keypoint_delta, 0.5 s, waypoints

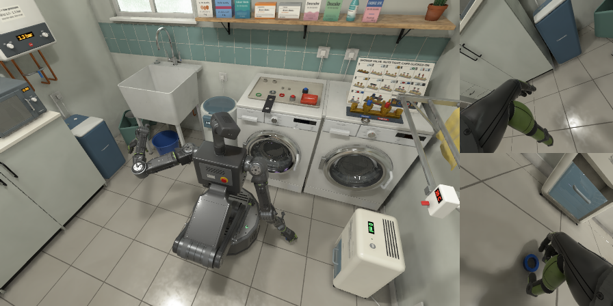R 367 1681 797, -1 100 2, 91 2 -42, 31, tips 15 14 111, 16 77 107, 6 43 74, -10 40 66, -21 39 59. L -738 1083 1217, 1 100 0, 99 -1 -10, 96, tips 15 12 123, 21 -106 124, 4 -106 125, -13 -107 122, -28 -104 102. Base. Camera 1700, -4 68 73, 100 5 0

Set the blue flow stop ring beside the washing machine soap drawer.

R502518498503500499495500503t501501496i500501500m500500500r500500500l500500499 L500500500500500500500500500 B500500500
